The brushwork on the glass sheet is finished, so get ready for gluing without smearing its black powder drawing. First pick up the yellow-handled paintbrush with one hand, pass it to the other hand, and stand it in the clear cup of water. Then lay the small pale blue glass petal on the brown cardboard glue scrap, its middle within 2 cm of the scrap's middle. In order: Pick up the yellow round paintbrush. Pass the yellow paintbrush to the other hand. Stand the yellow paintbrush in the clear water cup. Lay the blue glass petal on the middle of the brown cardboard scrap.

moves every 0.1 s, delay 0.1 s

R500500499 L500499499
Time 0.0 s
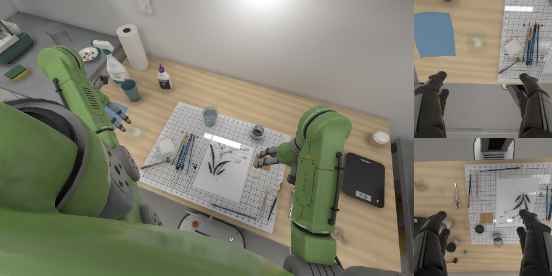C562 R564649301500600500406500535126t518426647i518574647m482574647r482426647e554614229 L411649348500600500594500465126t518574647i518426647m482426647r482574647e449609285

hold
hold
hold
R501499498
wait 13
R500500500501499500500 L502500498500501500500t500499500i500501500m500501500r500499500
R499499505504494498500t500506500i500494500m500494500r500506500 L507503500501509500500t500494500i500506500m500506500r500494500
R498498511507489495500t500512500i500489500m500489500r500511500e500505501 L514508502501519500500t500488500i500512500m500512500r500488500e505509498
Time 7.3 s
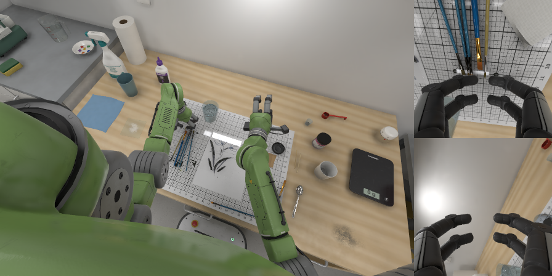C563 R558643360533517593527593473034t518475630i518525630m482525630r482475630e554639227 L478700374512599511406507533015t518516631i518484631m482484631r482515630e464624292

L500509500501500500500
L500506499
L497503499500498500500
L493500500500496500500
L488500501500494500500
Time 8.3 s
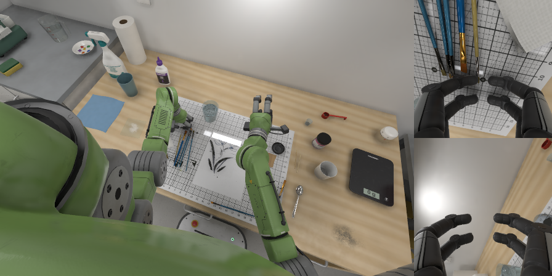C563 R558643360533517593527593473034t518475630i518525630m482525630r482475630e554639227 L470704376510599514401508515015t518515630i518484631m482484631r482515630e462626291

L487500494501490500500
L490499494500492501500
L495496494500495501500
L499492492
L502490487498500500500
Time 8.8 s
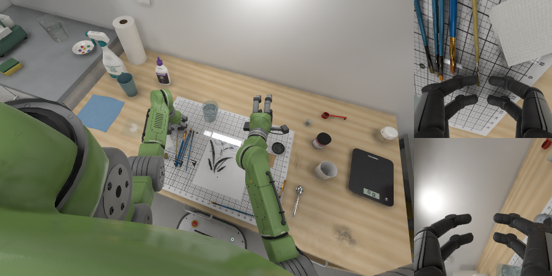C563 R558643360533517593527593473034t518475630i518525630m482525630r482475630e554639227 L465703374507599515400507502015t518516631i518484631m482484631r482515630e461626288

L503490482495500500500
L503494478492500500500
L502498478490500500500
L501500481491500500500
L501500486493500500500
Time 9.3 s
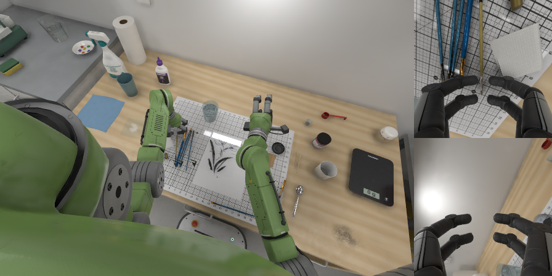C562 R558643360533517593527593473034t518475630i518525630m482525630r482475630e554639227 L466700364507600504400507500016t518516631i518484631m482484631r482515630e462625285

hold
hold
hold
L502504498500499498500
L504508498500498496500
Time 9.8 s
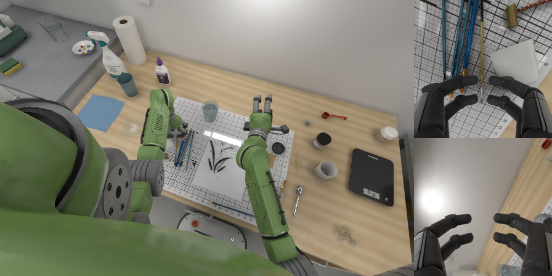C563 R558643360533517593527593473034t518475630i518525630m482525630r482475630e554639227 L466700361507600500400507500016t518516631i518484631m482484631r482515630e462625285

L503509498500498497500
L501507499
L500506499
L500504499
hold
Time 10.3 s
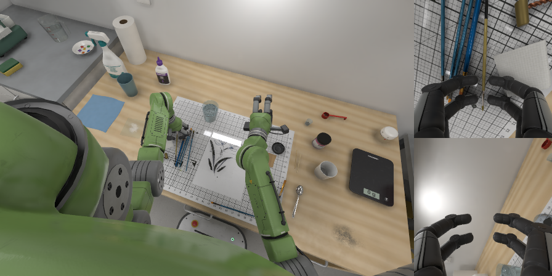C563 R558643360533517593527593473034t518475630i518525630m482525630r482475630e554639227 L467705361510599500401510498015t518516630i518484631m482484631r482515630e461626285

hold
hold
Lr500501501
Lt500495501i500505500m500505500r500496501
hold
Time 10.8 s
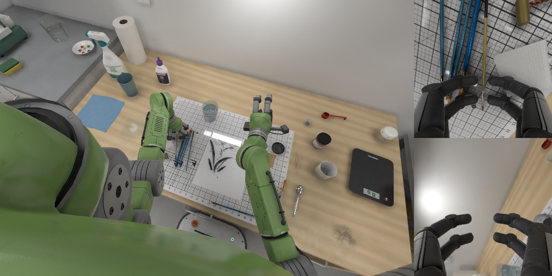C562 R558643360533517593527593473034t518475630i518525630m482525630r482475630e554639227 L467705361510599500401510498015t518515630i518484631m482484631r482515630e461626286

Lt500496500i500505500m500505500r500495500
Lt500497500i500505500m500505500r500495500
Lt500497500i500505500m500505500r500495500
Li500505500m500505500r500495501
Lt500497501i500505500m500505500r500495501
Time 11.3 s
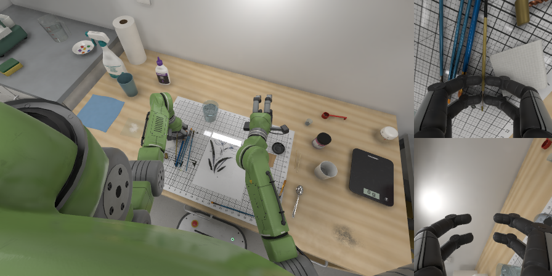C562 R558643360533517593527593473034t518475630i518525630m482525630r482475630e554639227 L467705361510599500401510498001t518509630i518492631m482492631r482508630e461626286

Lt500500499i500503498m500503498r500498499
Lt500497498i500507496m500507496r500494496
Lt500496497m500508495r500493495
L501499498i500508496r500492496
L500494498t500495497i500509495m500509495r500491495
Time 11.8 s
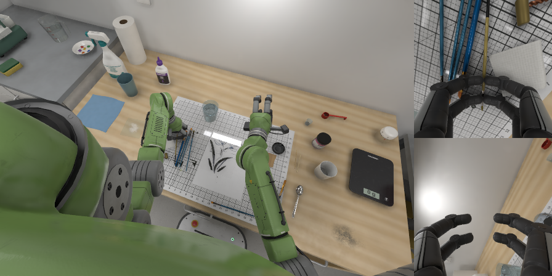C562 R558643360533517593527593473034t518475630i518525630m482525630r482475630e554639227 L467705361510599500401510498000t518509631i518493631m482493631r482508631e461626286

L500486499t500494497m500510495r500490495
Re500501500 L500476500t500494496i500510494m500510494e500490499
L505469501499497500500e501488501
Re500500500 L512465503498493500500e503486506
L523463509495488500500
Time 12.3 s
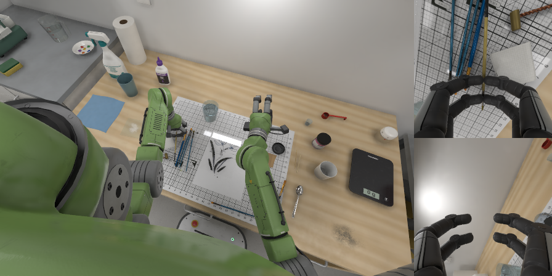C562 R558643360533517593527593473034t518475630i518525630m482525630r482475630e554639227 L469695361510599500401510495000t518508631i518493631m482493631r482508631e462622285

L534463513492482500500
L541464516490477500500
L544466517490475500500
L544468517490474500500
L545470517490474500500
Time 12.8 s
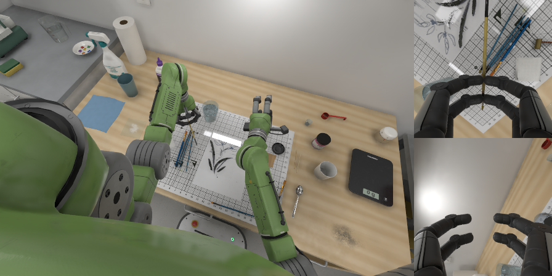C563 R558643360533517593527593473034t518475630i518525630m482525630r482475630e554640227 L485679368511599490407507463000t518508631i518493631m482493631r482508631e467616297

L545472517490474500500
L545476517490474500500
L545480517490474499500
L545483517490474499500
L541486515491476500500
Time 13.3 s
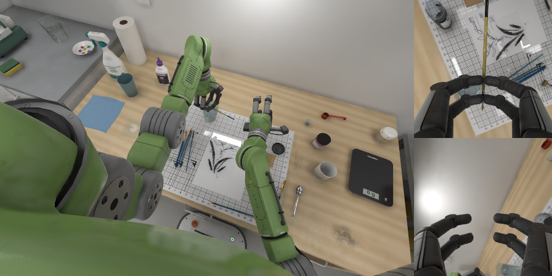C563 R558643360533517593527593473034t518475630i518525630m482525630r482475630e554640227 L511665377519596478438494422000t518508631i518493631m482493631r482508631e478605319

L536488513493479500500
L529491510494483499500
L521493508496487499500
L513496504498491499500
L505498501
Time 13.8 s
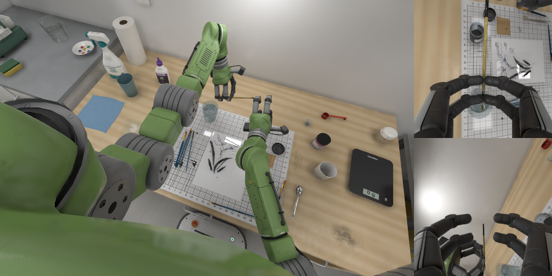C563 R558643360533517593527593473034t518475630i518525630m482525630r482475630e554639227 L526660383526593473464484408000t518508631i518493631m482493631r482508631e484600326

hold
L499499499
hold
R497501502t500505500i500495500m500495500r500505500
R491504506
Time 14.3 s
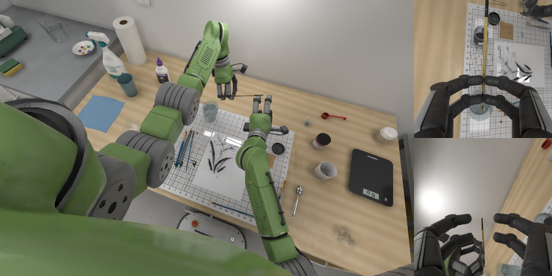C563 R558643360533517593527593473034t518475630i518525630m482525630r482475630e554640227 L527660384527593474467484407000t518508631i518493631m482493631r482508631e484600327

R484508512t500505500
R478511517t500503500i500495500m500495500r500505500
R477512522i500496500m500496500r500505500
R481512527t500502500
R489510527t500503500i500498500m500498500r500502500
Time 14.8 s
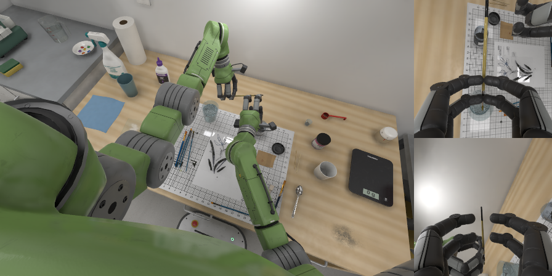C563 R549649369534517593527593474020t518481630i518517630m482517630r482483630e550640239 L527660384527593474467484407000t518508631i518493631m482493631r482508631e484600327

R498507524t500502499i500495498m500495498r500504498
R504504517t500501500i500499500m500499500r500500501
R505502511t500502499i500496499m500496499r500504499
R503500506t500501500i500502501m500502501r500498501
hold
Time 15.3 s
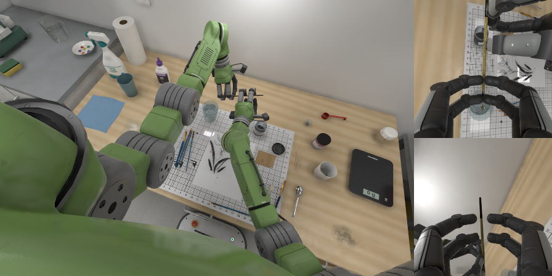C563 R548652379534517593527593473014t518484630i518514629m482514629r482486630e548639247 L527660384527593474467484407000t518508631i518493631m482493631r482508631e484600326

Rt500500501
hold
hold
Rt500505500i500495500m500495500r500505500
Rt500506500
hold
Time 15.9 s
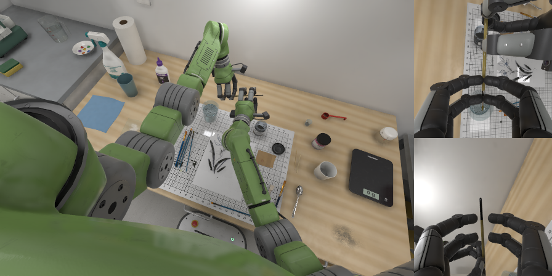C563 R548652380533517593527593473012t518487631i518514630m482514630r482486630e548639247 L527660384527593474467484407000t518508631i518493631m482493631r482508631e484600327

Rt500504500i500495500m500495500r500505500
Rt500498500i500495500m500495500r500505500
R501500499r500505500
Ri500495500m500501500r500501500
Rt500502499i500499499m500498499r500502498
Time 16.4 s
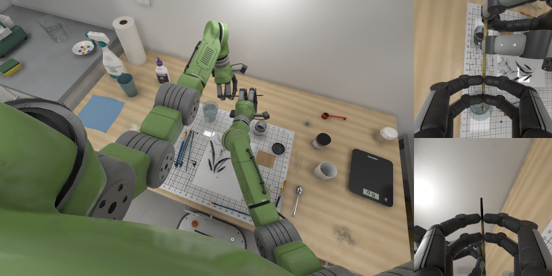C563 R548652380533517593527593473004t518489631i518508630m482509631r482491631e548639247 L527660384527593474467484407000t518508631i518493631m482493631r482508631e484600327

Rt500505498i500496497m500495497r500506496
Rt500507497i500494495m500492495r500509495
R500499499r500509495
Rt500503498m500494497r500508496
Ri500494497m500494497
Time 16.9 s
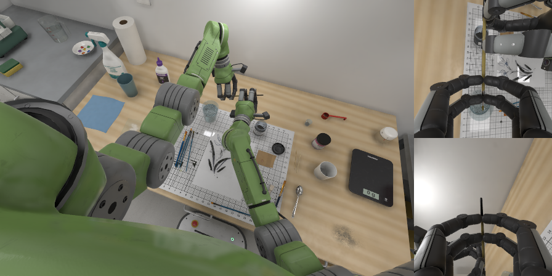C563 R548652380533517593527593473000t518492629i518506629m482507629r482492630e548639247 L527660384527593474467484407000t518508631i518493632m482493631r482508632e484600327

Lt500497498i500506497m500505497r500494497
L500498499t500501500i500501500m500501500r500499500
L500497499i500499500m500499500r500501500
L499496499t500502500i500498500m500498500r500502500
L497492500t500503500i500497499m500497499r500503499
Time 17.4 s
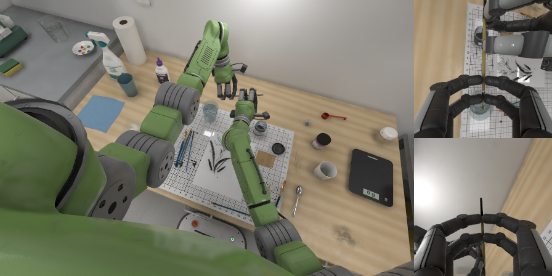C563 R548652380533517593527593473000t518492629i518506630m482507630r482492630e548639247 L527659384527593474467484407001t518509631i518492632m482493632r482509632e484600327

Rm500493496 L495485502t500503500i500496500m500496500r500504500
R498499500500499498500 L489479505t500508500i500491500m500491500r500508500
R493498501498498495500 L480474508502500500500t500512500i500487500m500486500r500512500
R487496504496497491500e498499504 L465477510505500500500i500489499r500511499e483490499
R481494506494496487500 L450486510508500499500r500507499
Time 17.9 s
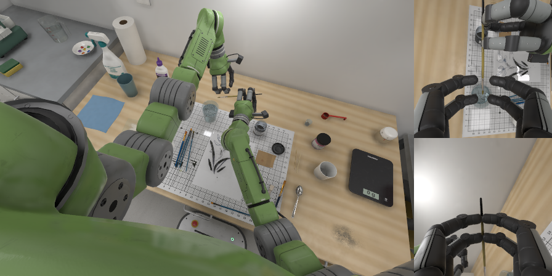C563 R546651381532517593534590471000t518492629i518506630m482507630r482492630e547639248 L519649388528593478467487406025t518521631i518480631m482480631r482520631e480595327

R474493509493494483500 L439495509510500498500
R470493510491493479500 L436498509511500499500
R467491512490492477500 L440499509511500499500
R467491512490492476500 L449499508510500499500
R470492511490493478500 L460500506507501500500
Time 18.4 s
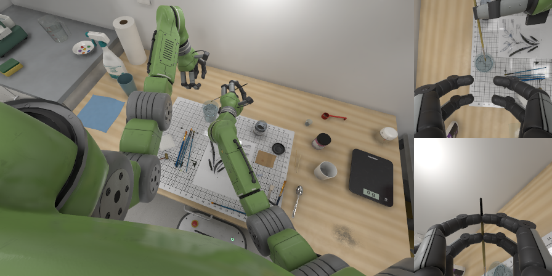C563 R532648386529520594563569466000t518492629i518506630m482507630r482492630e544636254 L491648393531595494467504406030t518523631i518477631m482477631r482523631e468600321

R474494509491494481500 L471500504505501500500
R479494508493495485500e493494510 L482499502504500500500e492499497
R484495505495496489500 L492499499
R491496502497497493500
hold
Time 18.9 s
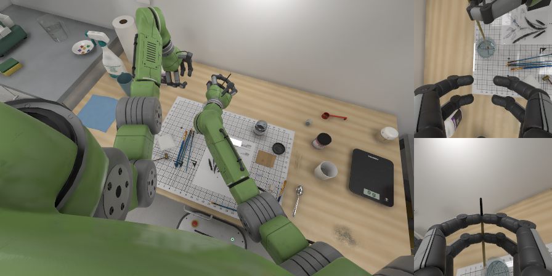C563 R520645391527525593584542465000t518492629i518506630m482507630r482492630e537630262 L480648395531595501467511406030t518523631i518477631m482477631r482523631e461601318

R500499499
L501499499
hold
R500505499
R500515499
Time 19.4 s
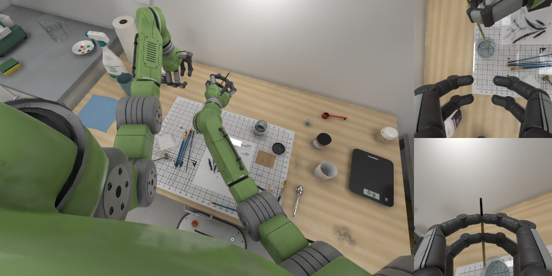C563 R520646391526525593584542466000t518492629i518506630m482507630r482492630e537630262 L480648395531595500467511406030t518523631i518477631m482477631r482523631e461601318

R501528498
R501538498e498499504 Le500501501
R501542498
R500538499
R500532498
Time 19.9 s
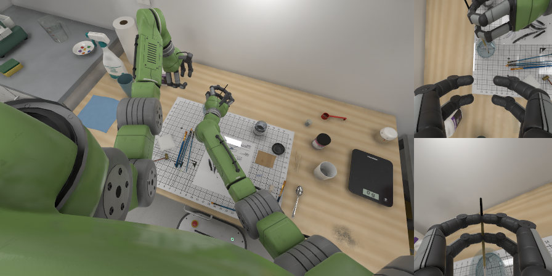C563 R520665391526524593584542465000t518492629i518506630m482507630r482492630e536632264 L480649395531595500467511406030t518523631i518477631m482477631r482523631e461603319

R500523499
R501517498
R501510499
R501506498
hold
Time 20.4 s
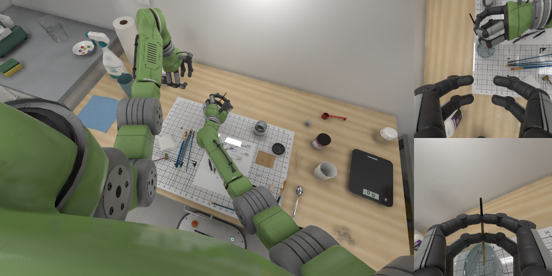C563 R520673391526524593584542466000t518492629i518506630m482507630r482492630e535632266 L480649395531595500467511406030t518523631i518477631m482477631r482523631e461603318

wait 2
Rt500501499i500497498m500496498r500504498
R500499498t500501500i500499500m500499500r500501500
R500498497t500499500i500501500m500501500r500499500
Rt500498500i500502500m500502500r500498500
R500498496t500497500i500503500m500503500r500497500
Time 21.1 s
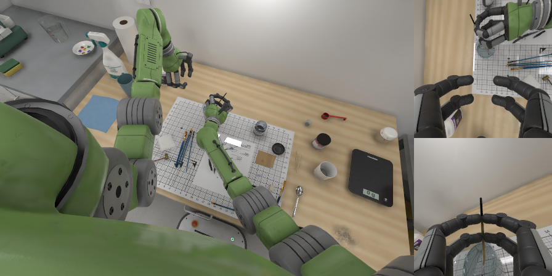C563 R520673390526525593584542465000t518491629i518507630m482508630r482491630e535632266 L480649395531595500467511406030t518523631i518477631m482477631r482523631e461603318

R499497494t500496500i500505500m500505500r500496500
R498495489t500491501i500511500m500510500r500491500
R497492483t500486501i500516501m500515501r500486501
R495489472t500487502i500515501m500514501r500486501
R496485463499501501500r500490500
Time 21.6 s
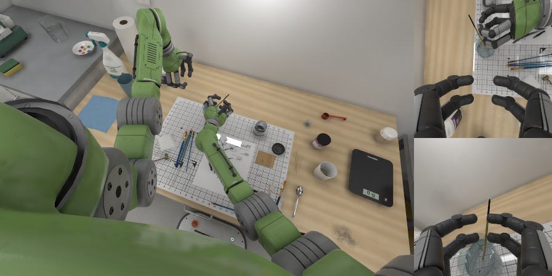C563 R519671385526525593584542465025t518479630i518519630m482520630r482480631e537635259 L480649395531595500467511406030t518523631i518477631m482477631r482523631e461603318

R507486456493504507500t500496501i500505500m500505500
R519489453487508514500
R529493453482510519500t500500499
R534497454480511521500
R536500455479513520500
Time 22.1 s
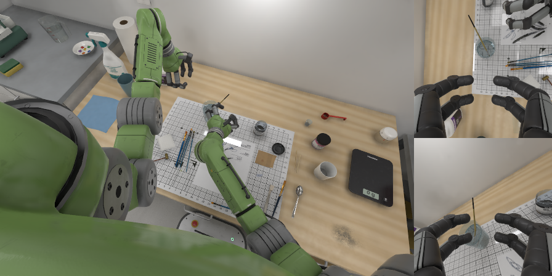C563 R526667363527548583570550449038t518473631i518527631m482527631r482473630e547636241 L480649395531595500467511406030t518523631i518477631m482477631r482523631e461602319

R536503455478515519500
R536506455478516518500
R537510455478517517500
R537514455478518516500
R537518455477519515500
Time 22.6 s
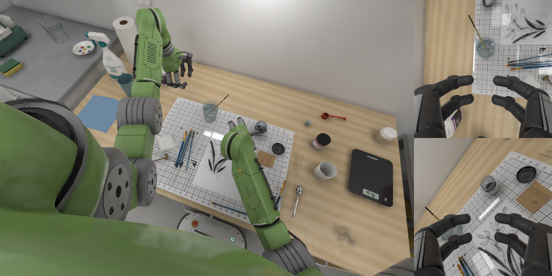C563 R544671339523582552537542417038t518473631i518527631m482527631r482473630e552633233 L480649395531595500467511406030t518523631i518477631m482477631r482523631e461602319

R537525455477520513500
R536530457477520510500
R532531462479519508500
R527528468482516506500
R521522475487512504500
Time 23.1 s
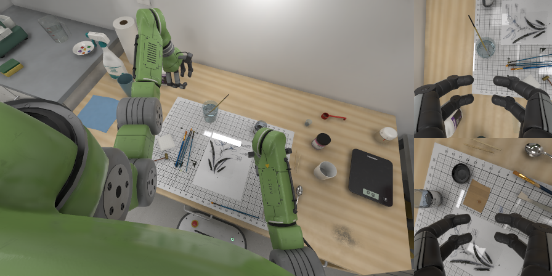C563 R559683319516598515504514401038t518473631i518527631m482527631r482473630e554631233 L480649395531595500467511406030t518523631i518477631m482477631r482523631e461603319

R515516481491508503500
R508508489495505502500
hold
R501499499
hold
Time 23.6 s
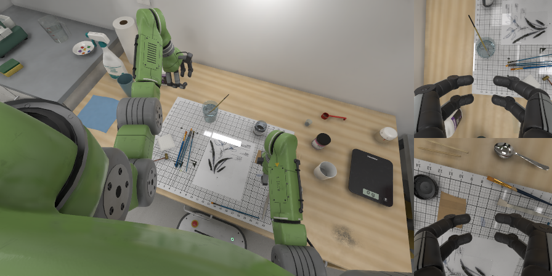C563 R565690311511599499490500400038t518473631i518527631m482527631r482473630e554631234 L480649395531595500467511406030t518523631i518477631m482477631r482523631e461603319

R500501499t500503500i500497500m500497500r500503500
R501507499t500506500i500495500m500495500r500505500
R501514499500499500500t500505500i500495500m500495500
R501521498i500495500m500495500r500505500
R501527497500498500500t500502500r500504500
R501525498
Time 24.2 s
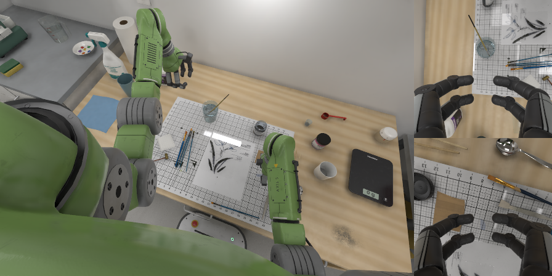C563 R566696311512599498491500400027t518478631i518522631m482522631r482478630e554633234 L480649395531595500467511406030t518523631i518477631m482477631r482523631e461603319

R501520499t500499499i500498499m500498499
R500514499t500501499i500494498m500494498r500505498
R500509499t500499500i500499500m500499500r500501500
Rt500502500i500497499m500497499r500504499
Rt500501501i500503501m500503501r500498501
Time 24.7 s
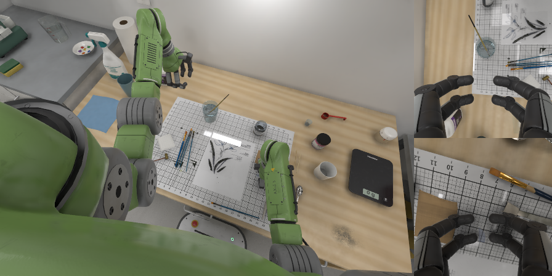C563 R566705310512599498492499400021t518479630i518517629m482517630r482483629e554635234 L480649395531595500467511406030t518523631i518477631m482477631r482523631e461603319

Rr500497501
hold
Rt500503500i500498500m500499501r500502501
Rt500506500i500495500m500496501r500504501
hold
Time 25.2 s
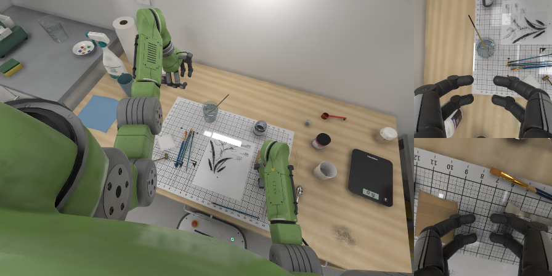C563 R566705310512599499492500400021t518482631i518518630m482518630r482482630e554635234 L480649395531595500467511406030t518523631i518477631m482477631r482523631e461603319

Rt500504500i500496501m500496501r500504501
Rt500503500i500495500m500495500r500505500
Rt500503500i500495500m500495500
Rt500503500i500495500m500495500r500505500
Rt500504500i500495500m500500501r500500501
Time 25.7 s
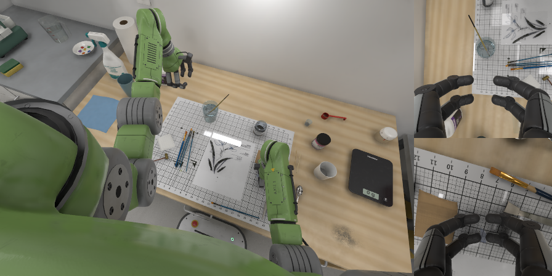C563 R566705310512599499492500400006t518489631i518510631m482512630r482489630e554635234 L480649395531595500467511406030t518523631i518477631m482477631r482523631e461603319

Rt500504500i500495500
Rt500504500i500495500
Rt500504500
Rt500500499i500498499m500498499r500502499
Rt500501498i500497497m500496498r500504498
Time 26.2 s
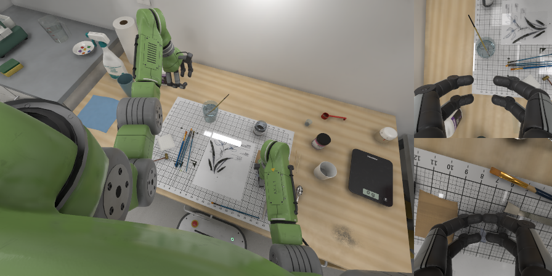C563 R566705310512599499492500400000t518493631i518506631m482512631r482489631e554635234 L480649395531595500467511406030t518523631i518477631m482477631r482523631e461603319

R501498498t500500498
R501493498i500498498
R501485500
R501478502
R507477511
